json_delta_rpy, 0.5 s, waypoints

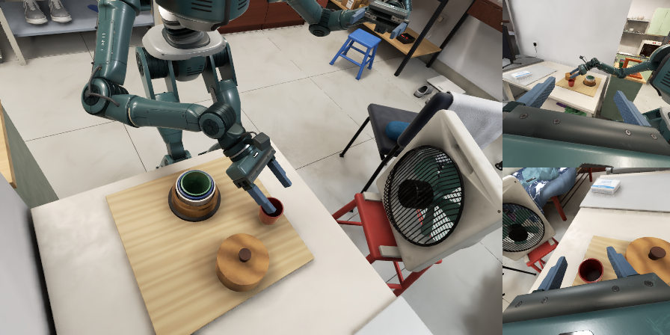R 643 -122 120, 74 38 -55, 46 -89 1, 74. L 390 333 325, 31 -95 -7, -95 -31 -10, 110. Base. Camera 858 -447 639, -45 46 -77, 53 83 19

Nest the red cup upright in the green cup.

{"right": {"position": {"x": -0.8, "y": -1.6, "z": -41.4}, "rotation": {"roll": 0.0, "pitch": 0.1, "yaw": 0.4}}}
